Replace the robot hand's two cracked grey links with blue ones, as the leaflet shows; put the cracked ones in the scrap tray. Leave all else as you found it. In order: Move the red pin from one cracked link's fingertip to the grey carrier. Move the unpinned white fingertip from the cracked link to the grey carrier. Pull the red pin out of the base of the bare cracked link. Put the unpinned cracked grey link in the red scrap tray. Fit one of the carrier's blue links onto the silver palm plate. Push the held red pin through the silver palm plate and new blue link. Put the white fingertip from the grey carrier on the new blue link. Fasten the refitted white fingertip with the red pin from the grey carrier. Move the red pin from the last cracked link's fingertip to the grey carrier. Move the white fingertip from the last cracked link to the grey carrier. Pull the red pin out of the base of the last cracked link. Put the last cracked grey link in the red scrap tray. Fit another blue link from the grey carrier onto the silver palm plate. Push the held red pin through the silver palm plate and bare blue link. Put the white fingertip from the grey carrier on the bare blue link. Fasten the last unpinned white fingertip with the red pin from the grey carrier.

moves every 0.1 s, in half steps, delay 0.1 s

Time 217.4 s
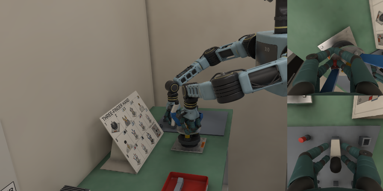C517 R531660614499600498407500537028t519478631i519522631m481522631r481478631e598569631 L543642542497599516439485578000t519503630i519493631m481489631r481511631e565567462

hold
hold
Rt500510500i500490500m500495500r500510500 Lt500491496i500516492m500517492r500483492
Lt500500498i500506496m500509496r500492496
Rt500504500i500496500m500495500r500504500 Lt500509500i500495499m500499499r500502499
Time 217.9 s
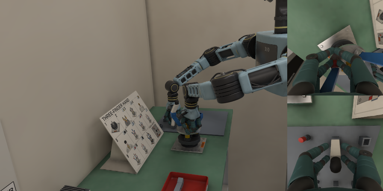C517 R531660614499600498407500537025t519480631i519521631m481522631r481479631e598569631 L544642543497599516439485578000t519504630i519493631m481489631r481511631e565567462

Rt500499500i500501500m500495500r500504500 Lt500512500i500491500m500495500r500505500
Rm500495500 Lt500510501i500491501m500495500r500505500
Rt500505499i500493498m500496499r500505499 Lm500496500r500505501
Rt500510497i500485495m500490496r500511496 Li500497501m500498500
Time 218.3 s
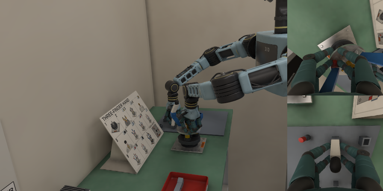C517 R531660614499600498407500537019t519483631i519518631m481515631r481486631e598569631 L544642543497599516439485578012t519515630i519487630m481485631r481514630e565567462

Rt500514495i500479492m500484492r500516492 Lr500504501
Ri500479491r500514493 Lr500504501
Rt500514495i500479491m500489495r500510495 Lm500501500
R502488499i500479491 L502492499r500504501
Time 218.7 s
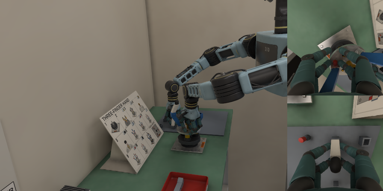C517 R531660614499600498407500537015t519485631i519516631m481507628r481495627e598569631 L544642543497599517439485578017t519516631i519484631m481483631r481515631e565567462

R502474499 L503482497
R502458499 L502464492
R502448499 L500444484
R501432490498496499500 L499430473r500499500
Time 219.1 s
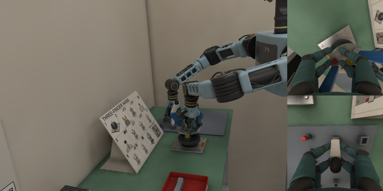C517 R531657614499600498407500537015t519486631i519516631m481507628r481495628e599567632 L544639543496599517439485578017t519516631i519484631m481484631r481518631e565566461

R501412480496492499500 L500424459r500498500
R501392465494488500500 L504426435496500499500
R500378451493486502500 L510426405492500498500r500498500
R502374438491484504500 L514426382490500497500
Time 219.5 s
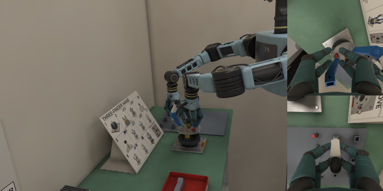C517 R531645613499600497406500534015t519486631i519516631m481507628r481495628e601563635 L543628538496599517439484578017t519517631i519484631m481484631r481518631e564560453

R505372427489484503500e499466504 L518430366488500497500
R508376420488482505500e494468500 L518438358488500497500
R512380412488478505500e488472497 L521444355489498495500
R516390405490474506500e483474494 L520450352487498495500
